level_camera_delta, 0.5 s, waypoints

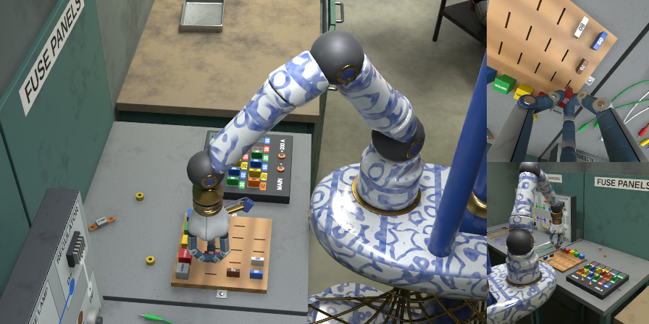R -59 1133 937, 1 100 -1, -7 -1 -100, 2, tips 0 -13 145, 4 6 144, -6 5 145. Base. Camera 1212, 1 68 74, 100 -1 0

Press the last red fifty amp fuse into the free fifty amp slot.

R527481599500500500543t500535473i466477461m536477458 B500500500
